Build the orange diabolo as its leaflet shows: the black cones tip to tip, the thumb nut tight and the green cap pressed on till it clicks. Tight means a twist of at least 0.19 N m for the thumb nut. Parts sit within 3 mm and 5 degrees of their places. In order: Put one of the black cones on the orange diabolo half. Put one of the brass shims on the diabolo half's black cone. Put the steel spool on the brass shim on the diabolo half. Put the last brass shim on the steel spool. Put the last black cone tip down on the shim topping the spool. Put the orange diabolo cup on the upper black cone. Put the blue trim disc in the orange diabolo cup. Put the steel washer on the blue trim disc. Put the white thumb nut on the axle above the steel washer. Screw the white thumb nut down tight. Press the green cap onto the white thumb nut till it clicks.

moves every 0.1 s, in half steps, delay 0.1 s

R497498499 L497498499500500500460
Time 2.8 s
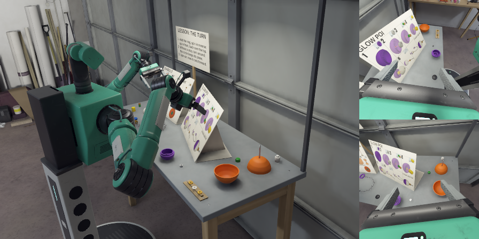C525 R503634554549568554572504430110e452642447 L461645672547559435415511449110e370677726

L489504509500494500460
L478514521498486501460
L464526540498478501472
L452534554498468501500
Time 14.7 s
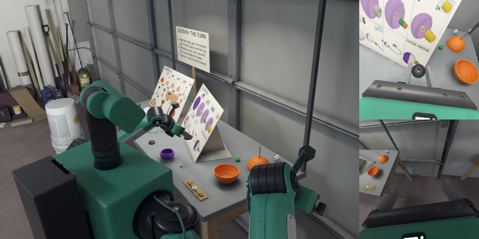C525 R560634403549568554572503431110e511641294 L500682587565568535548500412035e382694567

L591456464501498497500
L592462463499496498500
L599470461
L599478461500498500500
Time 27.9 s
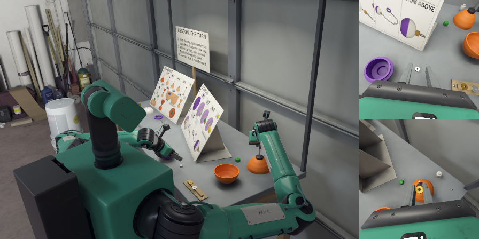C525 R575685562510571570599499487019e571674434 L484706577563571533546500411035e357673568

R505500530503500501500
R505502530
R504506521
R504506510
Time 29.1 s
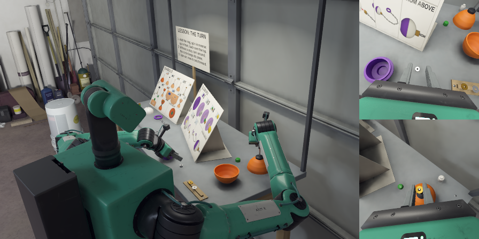C525 R576688569509570571599500487019e568674439 L484706577563571533546500411035e357673568

R499544498 L516538506
R498548497 L510534505
R498542497 L506532501
R500530496 L502528499
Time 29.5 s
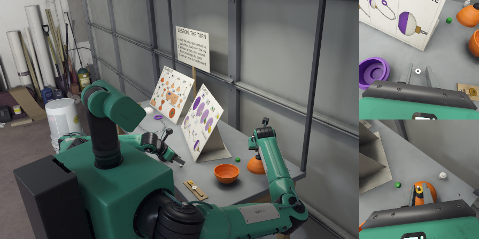C525 R576697569509570570599500487019e567678439 L487714579563571533546500411035e360677568

R500514496 L499514498
hold
R500504496498500501500
R500504496498500501515 L501498497500500500473
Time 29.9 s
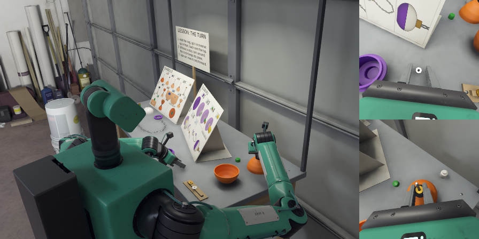C525 R576700569510570571599500487019e566680438 L487718579563571533546500411035e360679567

hold
R499502498498500501500
R499496498
hold
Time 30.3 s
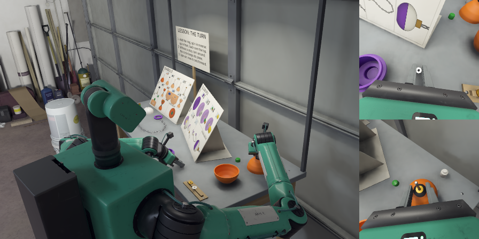C525 R576701569509570570599500487034e566680438 L488718579563571533546500411014e360679567

hold
R499474491 L502472496
R499450484 L510446496
R499426479 L531430492500502500500
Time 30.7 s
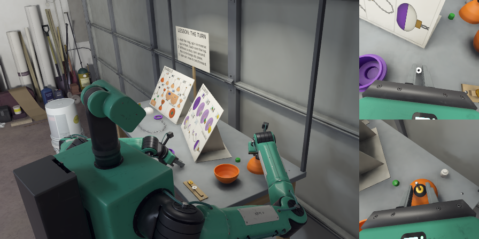C525 R576700568509571570599500487034e567679438 L488716579563571533546500411014e360678567

R497420473 L558434487500504500500
R490428461 L584444483500508500500e598528523
R479448447 L600454479500510500500e615528522
R468478435500498500500 L607460478500510500500e622524517
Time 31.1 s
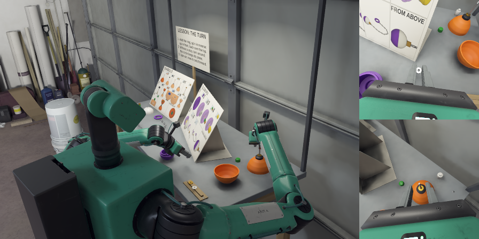C525 R575684563509570570599500487034e571674435 L499703577564571530543500410014e373681571

R458498422500496500500 L608460477502510499500e621518511
R452512412500494500500 L608460477502510499500
R450516406500494500500 L607460478500508500500
R448518407500494500500 L607462478500508500500
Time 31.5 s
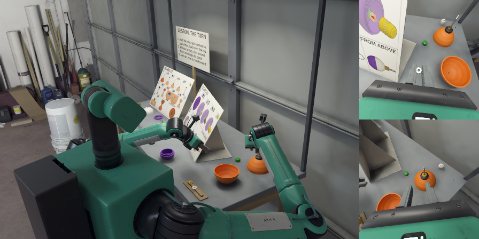C525 R567683548508570571599500489034e575677422 L522695573566571526536500407014e398684574

R448516407 L607462478499510498500
R450516413498496501500 L608460479501510497500
R456514423498496501500 L605460479502510499500
R465510441500496500500 L601462481502510499500
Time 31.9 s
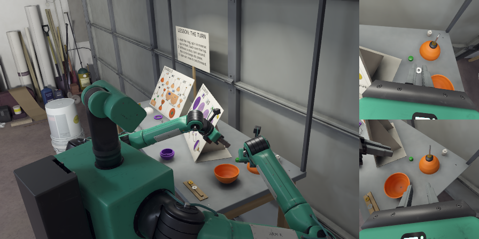C525 R557686528506570571600499492034e577681406 L545687569567571521530500405014e422682573

R475508457500496500500 L600464482500508500500
R486504478 L585474484499506498500
L566486489499506498500
L546504497
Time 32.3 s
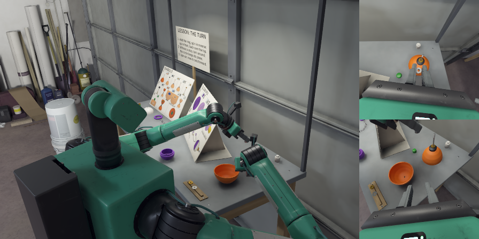C525 R552688519504570571600500494034e578683398 L566680565568571517524500403014e442676568

L529516501
L513516501502500499500
hold
L497498499
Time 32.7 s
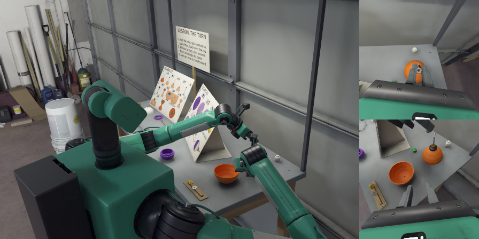C525 R552689519504571571600500495034e578683398 L573683565569571516522500402014e448676565

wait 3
R497498499
R496498500 L496498500
hold
hold
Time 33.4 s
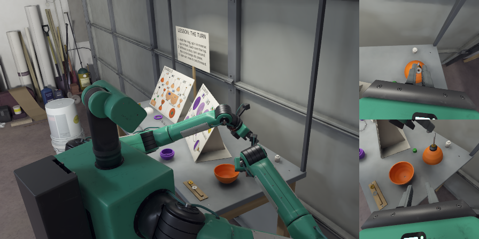C525 R551689519504571571600500495034e577683398 L573683565569571516522500403014e448676565

hold
L514502503
L530506507500502500500
L535508506
L524510504
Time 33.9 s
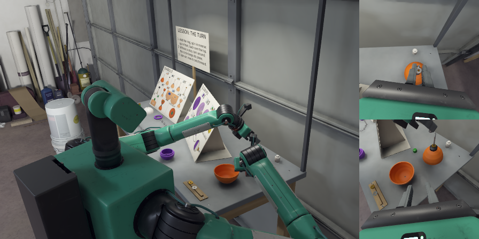C525 R551688519504571571600500495034e577683398 L576684566569571515522500402014e450675564

L510510501
L501508502
L498508501
L497510499
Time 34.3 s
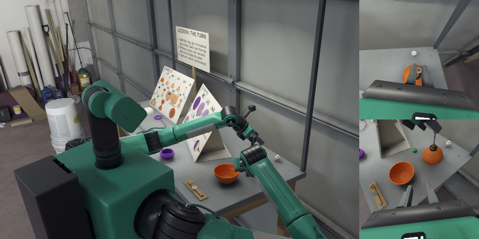C525 R551689519504571571600500495034e578683398 L580686566569571515521500402014e453675562

hold
hold
hold
hold
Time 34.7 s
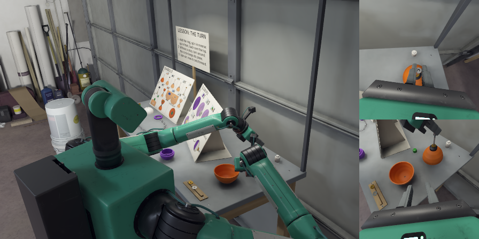C525 R551689519504571571600500495034e577683398 L580688566569571515521500402014e452676562

hold
L497512499
L497530499
L497542499499500498500
L497542499
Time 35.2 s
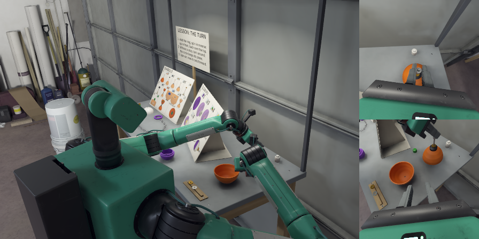C525 R551689519504571571600500495034e578683398 L580692566569571515521500402014e452678562

L497538499
L497526499500500500516
L497514499
hold
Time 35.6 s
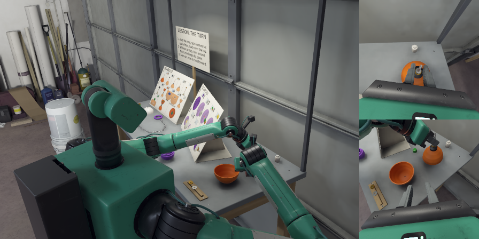C525 R551689519504571571600500495034e578683398 L580699566569571515521500402029e450682561

hold
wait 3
R475502506500496500500 L491474496
R449504513500490500500 L483450496
R424506522500482500500 L475428497
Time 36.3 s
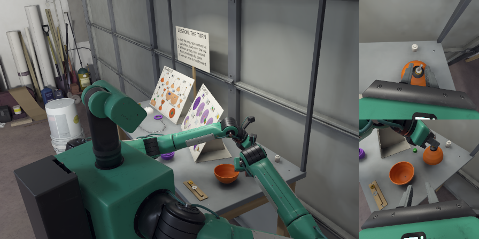C525 R550689520503571571600500496034e577683399 L579698566569571515521500402030e450681561

R408508527500478500500 L467420497
R396512530501476502500 L453426501
R394512531503476501500 L438444506
R392512531502476499500 L421456514
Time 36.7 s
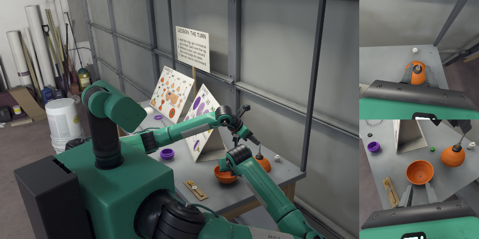C525 R532691525493570571599500510034e574686409 L573683566569571515521500402030e447676566

R390510532500476500500 L407462518
R392510531501476502500e474508564 L400468521501502502500
R395514528501476502500 L395466521
R416526527500480500500 L403470519
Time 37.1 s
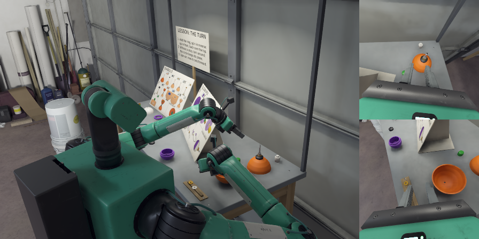C525 R509694531480570569596500528034e569690422 L554675570569571515521500402030e432675573

R435542524500486500500 L412472518498502501500
R461544517501492502500 L430478513
R482536509 L453484508
R495522503 L477492501
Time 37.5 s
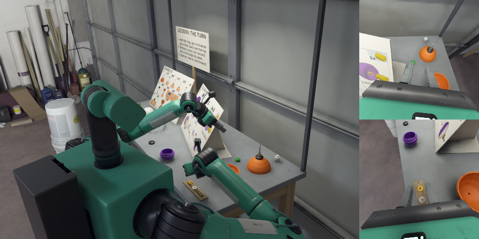C525 R495701537473570566593500538034e563694430 L536669574569571514520500402030e416673577

R500506500502500499500
hold
L501498497
hold
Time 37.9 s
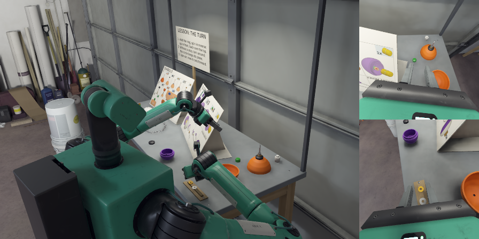C525 R495704538473569567592500538034e562695430 L533669574569571514520499402030e413673578

hold
R500498496
R501498494 L501496494
hold
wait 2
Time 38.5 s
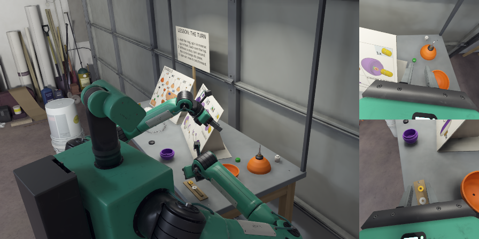C525 R495704537473569567592500538034e562695430 L533668574569571514520499402030e413673578

R496514505
R494530513
R494536513
R496532509
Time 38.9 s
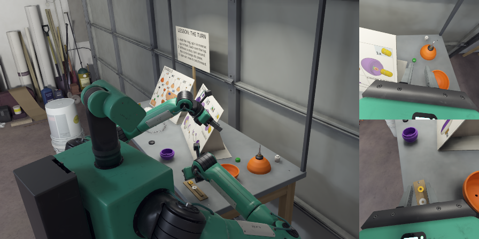C525 R494707539472569566592500538034e561697430 L533668574569571514520500402030e413673578

R498528504 L501498497
R497524499
R499514498
R501504497
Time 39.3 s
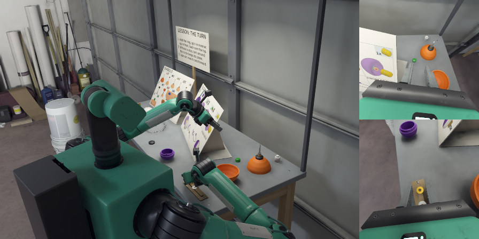C525 R494714541472569567592500538034e559700429 L533669574569571514520499402030e414673578

hold
R501498497500498500476
R499498498
R499498498500500500500
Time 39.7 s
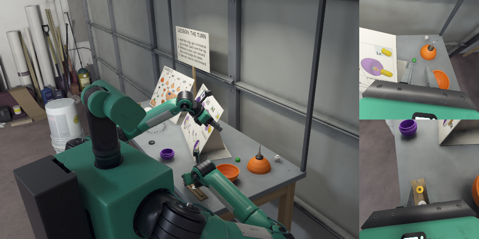C525 R494715541472569566592500538027e559700429 L533669574569571514520499402030e414673578

hold
hold
hold
R502474499 L479504511502496499526
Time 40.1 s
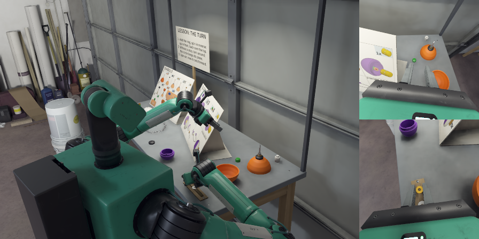C525 R494715541472569566592500539019e559700429 L533669574569571514520499402030e414673578

R509450499500502500500 L456512528502490499500
R529434505500506500500 L430520547502484499500
R552432512500510500500 L418524557502482499500
R580444518500514500500 L411526561500480500500
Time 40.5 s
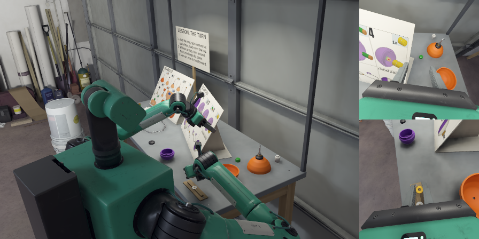C525 R498705542474569567593500536019e561696431 L523672581568570520528500404056e404674578

R598458521500518500500 L407526563500478500500
R607466523500520500500 L407528563502478499500
R607466523502520499500 L407528563502480499500
R605466524502520499500 L407528563500480500500
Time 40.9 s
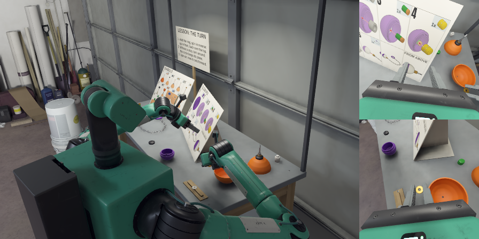C525 R518696547483570570597501524019e566689430 L503678595565570531542500409056e383673577

R607464523500520500500 L406526564500478500500
R605468521500520500500 L407526563502478499500
R608466522500520500500 L405528563502478499500
R605466521499520498500 L406526562502480499500
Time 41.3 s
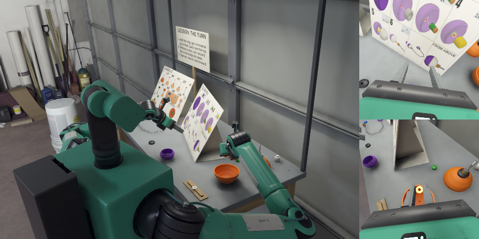C525 R541689553493570571600501509019e569683429 L483685609560569540556500417056e363668572

R607464523501520497500 L406526564502478499500
R604468522502520499500 L406526564502478499500
R595470520502520499500 L407526563501480502500
R584476518500516500500 L405528563501478502500
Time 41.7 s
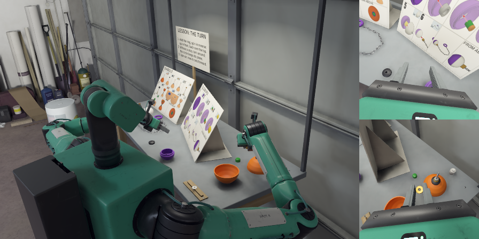C525 R563682558503570572600500495019e571677431 L464691623554568550568500427056e347659566

R567488517500512500500 L406530562502478499500
R541506517502508499500 L424538555502482499500
R522518517502506499500 L444548550500486500500
R508516509 L473550532500492500500
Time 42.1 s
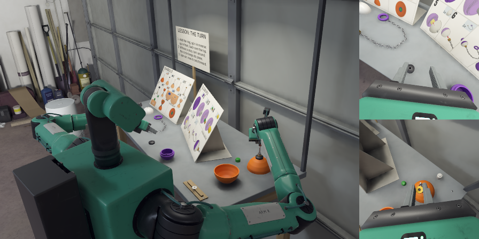C525 R575681562509569571599500487019e571673434 L446699636546568557578500437056e339648561

L494542516
R500498496 L500522504
hold
hold
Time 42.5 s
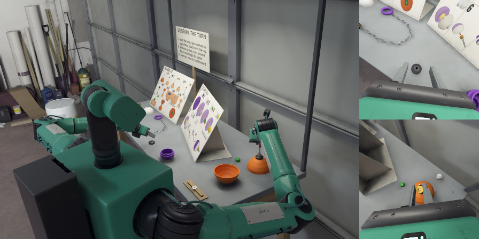C525 R576683564510569571599500487019e571674435 L444706640545568558579500439056e339651562

hold
R502504515 L501498497
R505508530500498500500
R502512525
R499514510500500500500
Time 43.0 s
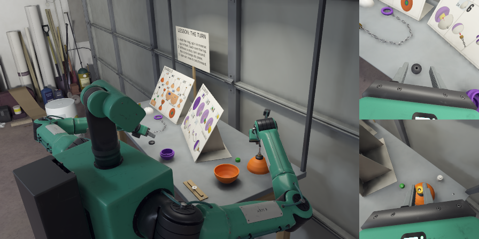C525 R576684567509570571599500487019e569673438 L444706640545568558579500439056e340651562

R501514497
R500510496
hold
R499500498
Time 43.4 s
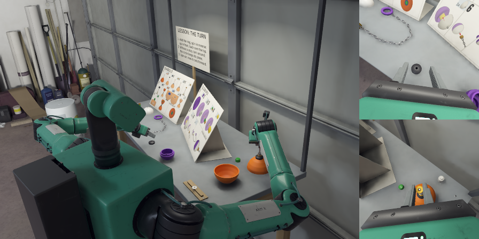C525 R576687568509570571599500487019e568674439 L444706640545568558579500439056e340651562

hold
hold
R501510497 L504516507
R501522497 L510534515
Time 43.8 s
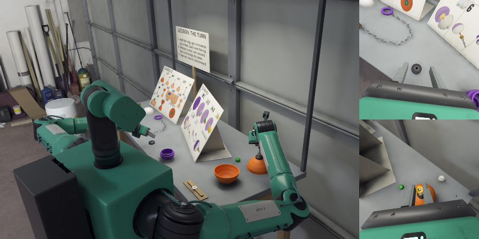C525 R576688569509570571599500487019e568674439 L444707640545568558579500439056e340651562

R499532498 L511542517
R500534496 L509536514500498500500
R500530496 L504530507
R500522496 L501526502
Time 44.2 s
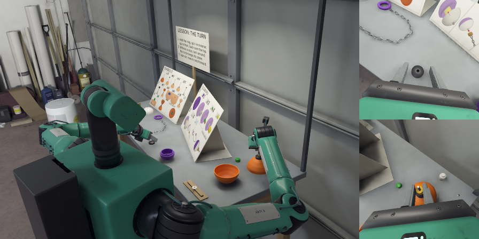C525 R576695569509570571599500487019e567677438 L446715644544568558579500439056e343658563

R500510496 L499514498
R500502496
hold
R500498496500500500515 L500496496500500500470
